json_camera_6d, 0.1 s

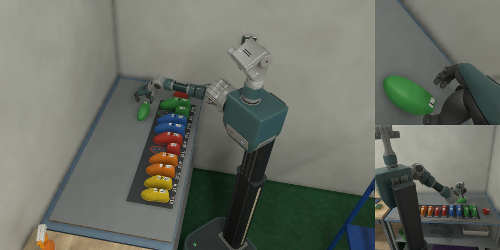R -259 -146 2202, 0 52 85, -97 -21 13, 61, tips 15 9 125, 24 85 125, 6 85 125, -10 40 66, -22 39 60. Base. Camera 1519, 7 -73 -68
{"arm": {"position": [-0.259, -0.146, 2.202], "rotation": [-0.242, 0.828, -0.507, -0.970, -0.206, 0.127], "gripper": 0.061, "thumb": [0.015, 0.009, 0.125], "index": [0.024, 0.085, 0.125], "middle": [0.006, 0.085, 0.125], "ring": [-0.010, 0.040, 0.066], "little": [-0.022, 0.039, 0.060]}, "base": [0.000, 0.000, 0.000]}

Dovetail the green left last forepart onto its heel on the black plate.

{"arm": {"position": [-0.260, -0.135, 2.219], "rotation": [-0.241, 0.827, -0.507, -0.970, -0.206, 0.127], "gripper": 0.060, "thumb": [0.015, 0.009, 0.125], "index": [0.024, 0.084, 0.125], "middle": [0.006, 0.085, 0.125], "ring": [-0.010, 0.040, 0.066], "little": [-0.022, 0.039, 0.060]}, "base": [0.000, 0.000, 0.000]}
